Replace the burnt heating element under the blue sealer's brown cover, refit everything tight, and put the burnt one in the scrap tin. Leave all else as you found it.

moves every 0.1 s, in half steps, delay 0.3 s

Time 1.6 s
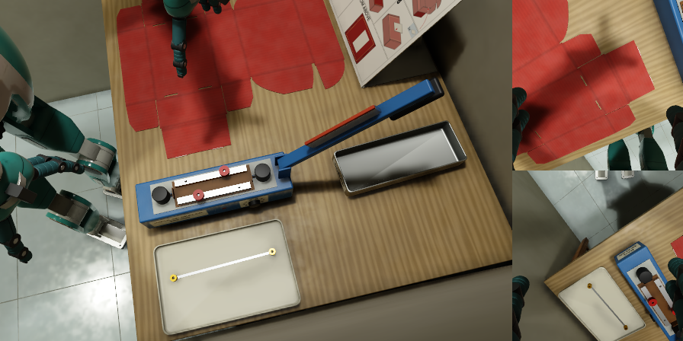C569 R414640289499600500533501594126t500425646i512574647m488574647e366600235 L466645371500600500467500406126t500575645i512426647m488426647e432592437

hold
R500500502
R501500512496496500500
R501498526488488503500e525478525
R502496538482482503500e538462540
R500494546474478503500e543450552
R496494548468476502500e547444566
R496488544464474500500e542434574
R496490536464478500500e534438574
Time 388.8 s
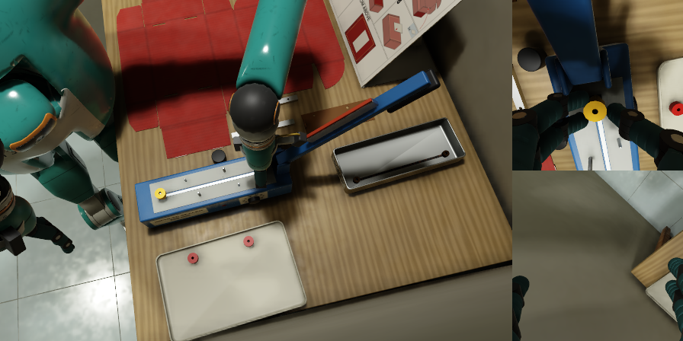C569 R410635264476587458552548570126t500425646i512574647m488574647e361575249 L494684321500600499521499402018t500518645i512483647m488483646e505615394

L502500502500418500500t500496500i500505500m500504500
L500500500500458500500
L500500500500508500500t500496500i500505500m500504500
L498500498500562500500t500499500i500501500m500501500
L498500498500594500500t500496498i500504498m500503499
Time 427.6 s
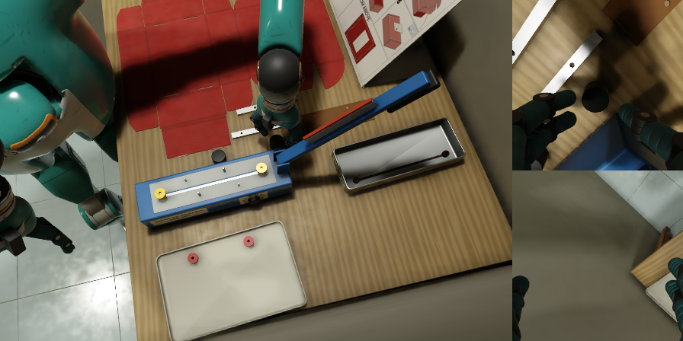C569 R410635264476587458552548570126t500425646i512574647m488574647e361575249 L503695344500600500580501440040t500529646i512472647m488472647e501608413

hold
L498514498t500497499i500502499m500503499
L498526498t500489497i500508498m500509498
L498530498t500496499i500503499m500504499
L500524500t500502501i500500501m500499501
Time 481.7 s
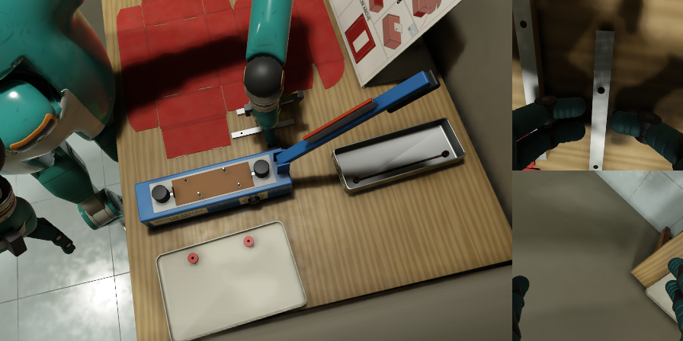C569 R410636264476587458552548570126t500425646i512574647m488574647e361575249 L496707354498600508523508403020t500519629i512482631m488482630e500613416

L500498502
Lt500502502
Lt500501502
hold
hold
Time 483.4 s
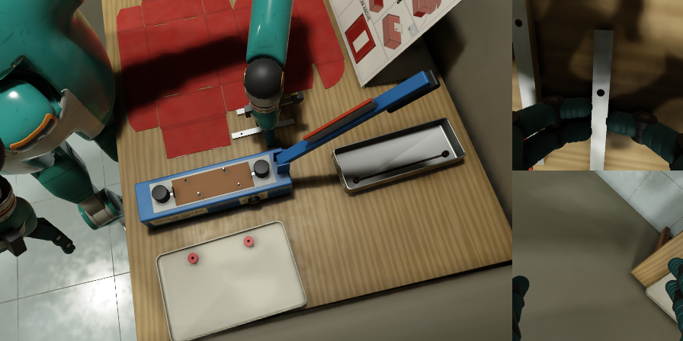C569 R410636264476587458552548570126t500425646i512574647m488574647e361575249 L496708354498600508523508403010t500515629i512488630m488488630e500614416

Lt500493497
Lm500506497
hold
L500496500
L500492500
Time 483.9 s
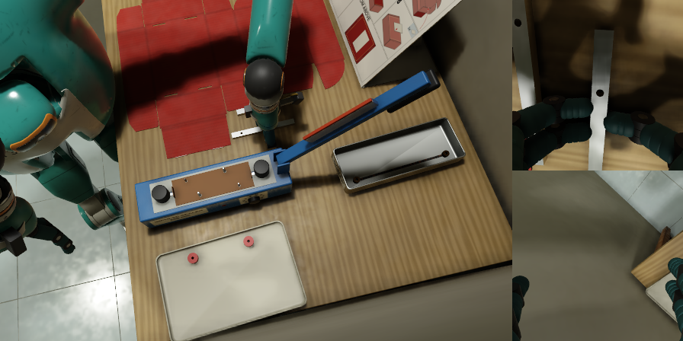C569 R410636264476587458552548570126t500425646i512574647m488574647e361575249 L496708354498600508523508403008t500514629i512488630m488488630e500614416

L500490500
L500484500
L500472500
L500456500
L498438500
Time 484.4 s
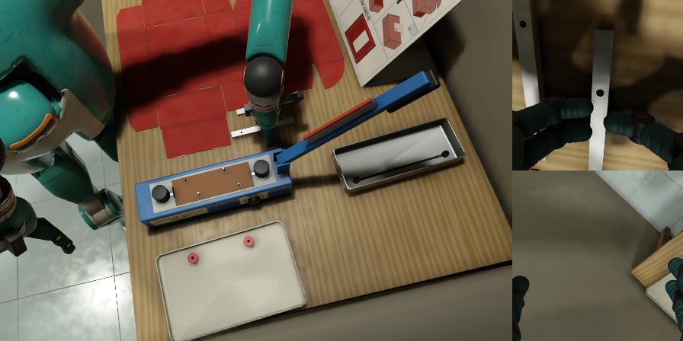C569 R410636264476587458552548570126t500425646i512574647m488574647e361575249 L496706354498600508523508403008t500514629i512488630m488488630e500613416

L494422498
L484412493
L465418482
L440448465
L422478452
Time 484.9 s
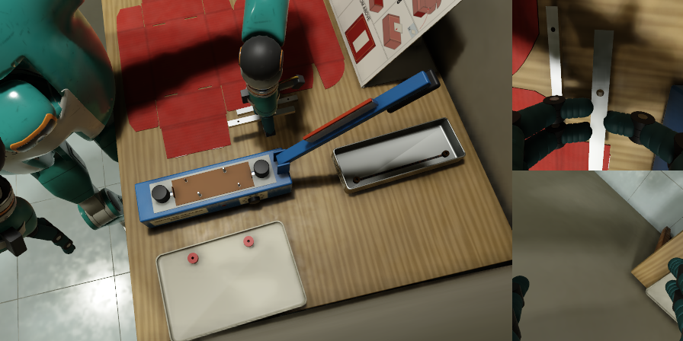C569 R410636264476587458552548570126t500425646i512574647m488574647e361575249 L494688354499600508523508403008t500514629i512488630m488488630e498601419

L415494442
L423498434
L444500423e525566403
L466500418
L480500421498498502500
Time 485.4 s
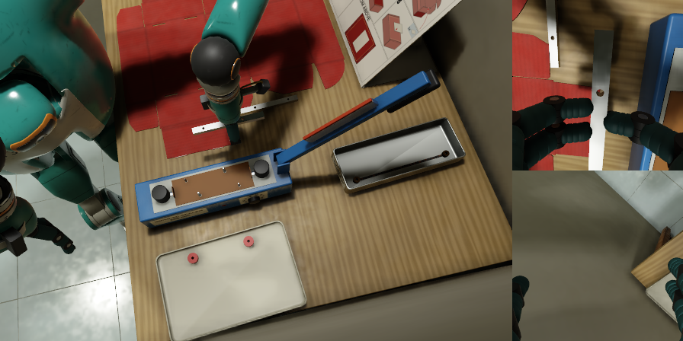C569 R410636264476587458552548570126t500425646i512574647m488574647e361575249 L474680341499600508523508403008t500514629i512488630m488488630e503614405

L489502430
L495506442
L498510454
L499514472
L499514486
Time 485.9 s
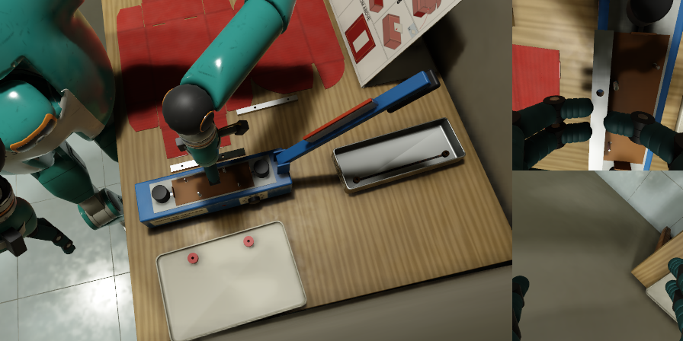C569 R410636264476587458552548570126t500425646i512574647m488574647e361575249 L469681321498600507524508403008t500514629i512488630m488488630e505624383

L500510496
L500504500
hold
hold
L499502512498500498500
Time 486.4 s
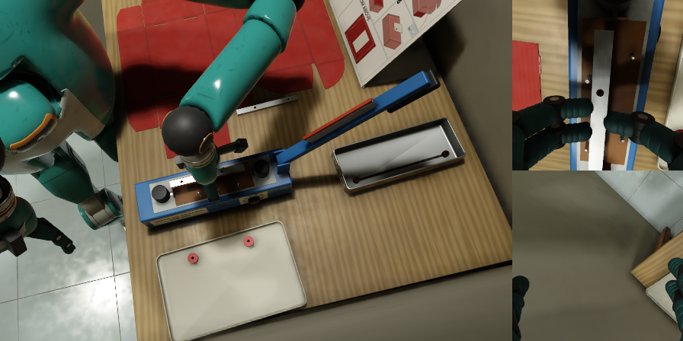C569 R410636264476587458552548570126t500425646i512574647m488574647e361575249 L468684317498600507524507403008t500514629i512488630m488488630e504627379

L499506522496500496500
L499506518
L500504508
L500502500
hold
hold
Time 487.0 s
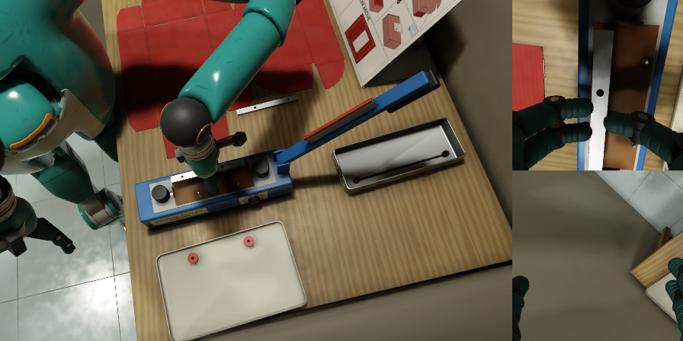C569 R410636264476587458552548570126t500425646i512574647m488574647e361575249 L468685320500600505524505403008t500514629i512488630m488488630e505627383

hold
L500502500
hold
L500506500
L500508500
L500510500
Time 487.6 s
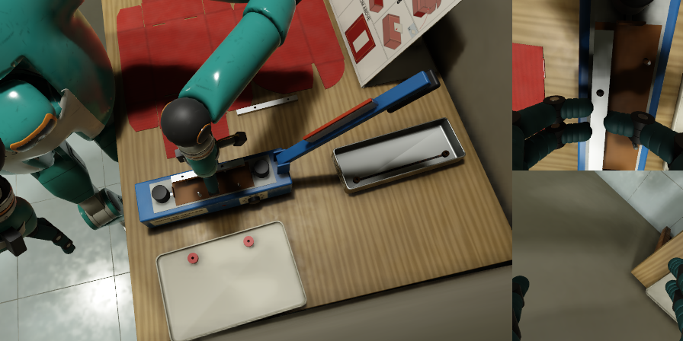C569 R410636264476587458552548570126t500425646i512574647m488574647e361575249 L468685320499600505524505403008t500514629i512488630m488488630e505627383

L500510500
L500510500
L500510500
L498512500
L498512500
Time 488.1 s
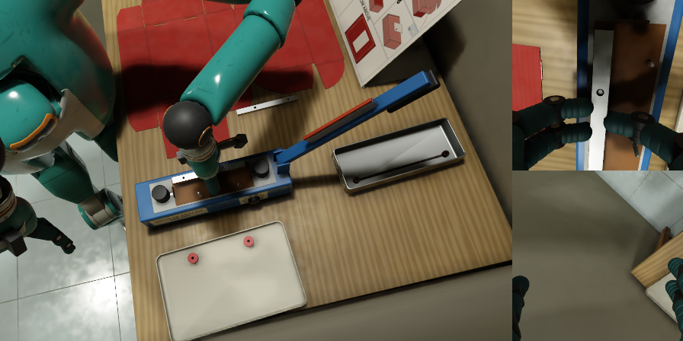C569 R410636264476587458552548570126t500425646i512574647m488574647e361575249 L469687320499600505524505403008t500514629i512488630m488488630e504628383

L500510500
hold
L500498500
hold
hold
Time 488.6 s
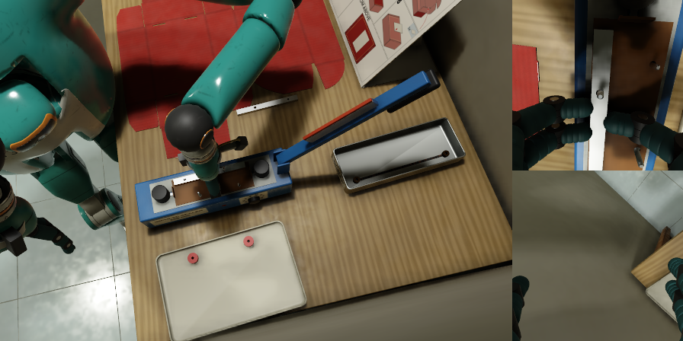C569 R410636264476587458552548570126t500425646i512574647m488574647e361575249 L468690320499600505524505403008t500514629i512488630m488488630e504629383

hold
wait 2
Lt500495498i500504499m500504499
Lt500499500i500501500m500501500
Lt500501500i500499500m500499500
L500502500t500503500i500497500m500498500
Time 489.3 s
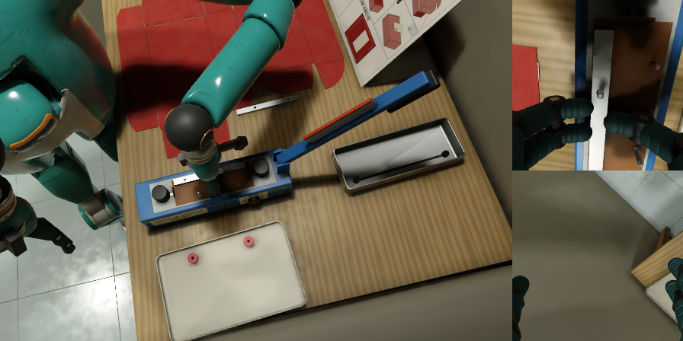C569 R410636264476587458552548570126t500425646i512574647m488574647e361575249 L468689320499600505524505403008t500514629i512488630m488488630e504629383

Lt500503499m500497499
hold
hold
hold
Li500499499
Lt500500501i500498500m500499501
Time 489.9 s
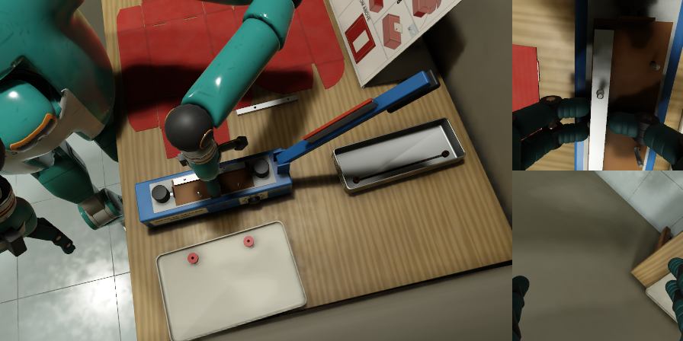C569 R410636264476587458552548570126t500425646i512574647m488574647e361575249 L468690320499600505524505403015t500517629i512485631m488485629e504629383

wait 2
L500482500t500501500i500499500m500499500
L500464504t500502501i500499500
L509450516t500501500m500499500
L520446535
L533460560
L544482580
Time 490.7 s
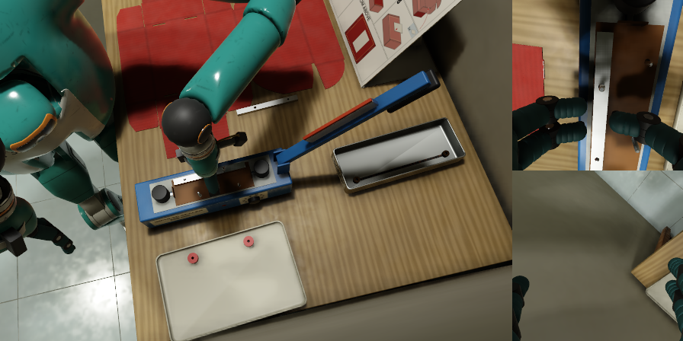C569 R410636264476587458552548570126t500425646i512574647m488574647e361575249 L469684321499600505524505403018t500519629i512483631m488483630e505627383

L549496590502500502500
L551500592
L551500592
L551500592
L551502592502500500500
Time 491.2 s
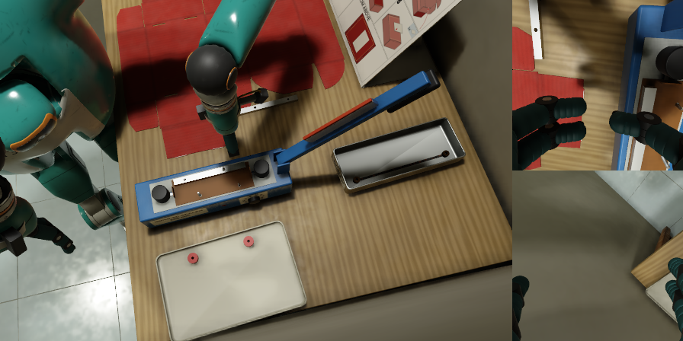C569 R410636264476587458552548570126t500425646i512574647m488574647e361575249 L481678342499600506524506403019t500518629i512483631m488483630e502608410

L550506588
L542530574
L533556556
L520572531502500502500
L506572510
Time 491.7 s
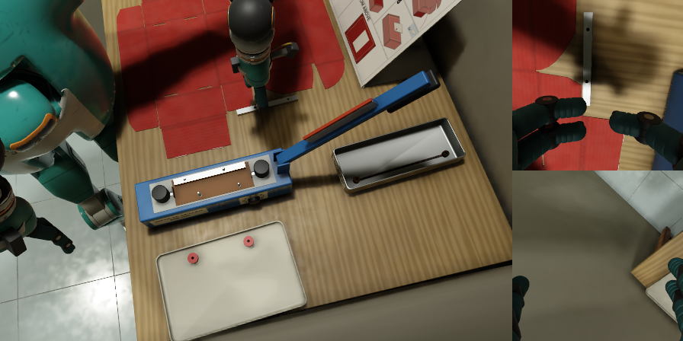C569 R410636264476587458552548570126t500425646i512574647m488574647e361575249 L494680365499600506524506403019t500518629i512483631m488483630e488583426

L500564500
L500552498
L500538500
L500526500
L500514500
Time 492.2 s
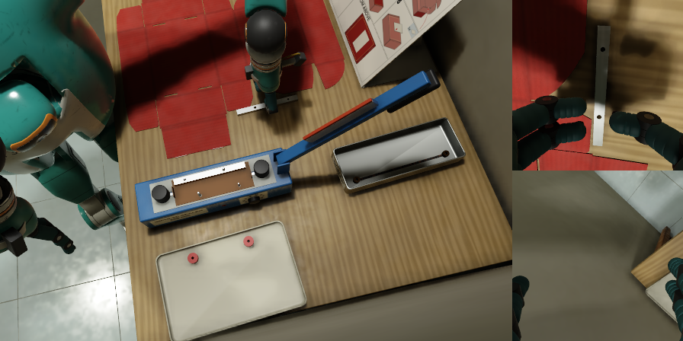C569 R410636264476587458552548570126t500425646i512574647m488574647e361575249 L496697369497600507524507403019t500518629i512483631m488483630e492592425

hold
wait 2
L500502500
L500506500
L500510502
L500512502502498498500
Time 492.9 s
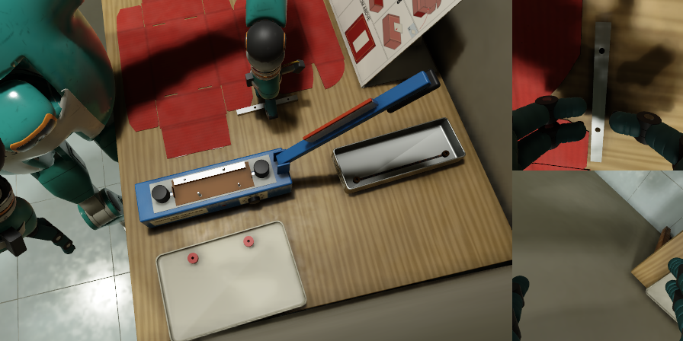C569 R410636264476587458552548570126t500425646i512574647m488574647e361575249 L496702369498600507524507403019t500518629i512483631m488483630e494597424

L500512500
L500512500
L500510500
L500510500
L500512500
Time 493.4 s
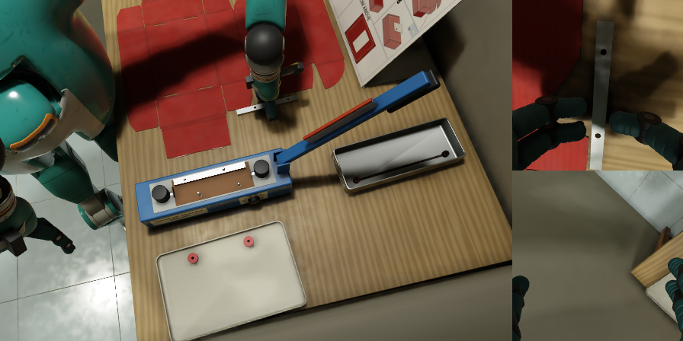C569 R410636264476587458552548570126t500425646i512574647m488574647e361575249 L496704370498600508525508404019t500518629i512483631m488483630e495600424

L500512500
L500512500
L500512500
L500500500
Lt500501502
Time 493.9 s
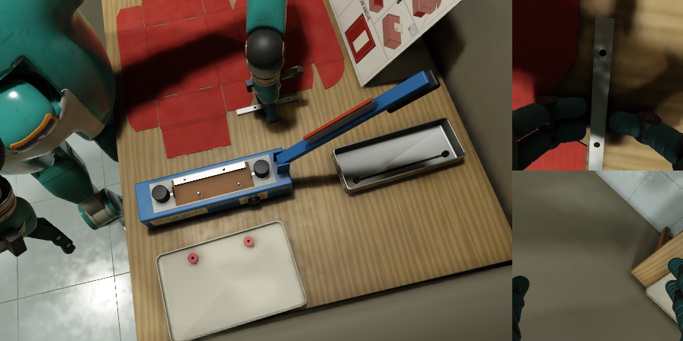C569 R410636264476587458552548570126t500425646i512574647m488574647e361575249 L496707370498600508525508404019t500518629i512483631m488483630e495603424

Lt500501502
hold
Lt500501501
hold
hold
hold
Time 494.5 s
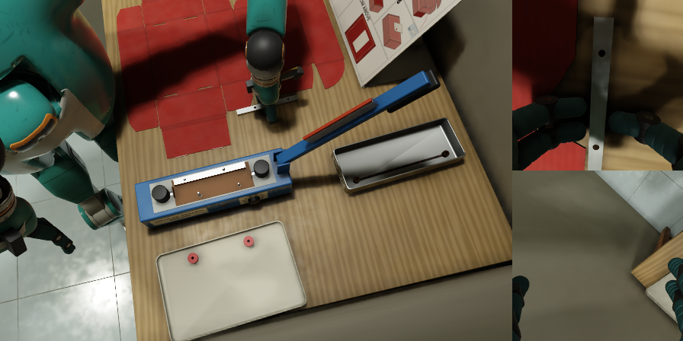C569 R410636264476587458552548570126t500425646i512574647m488574647e361575249 L496708369499600508525508404018t500518629i512483631m488483630e495603424

L500502502t500499501i500502500m500501501
Lt500495500i500505500m500504500
Li500505500m500505500
Lt500496500i500505500m500505500
L500502500t500502500i500501500m500505500
Lt500500499i500502499m500501499
Lt500496497i500504497m500503497
Lt500492496i500506496m500504496
Li500505497
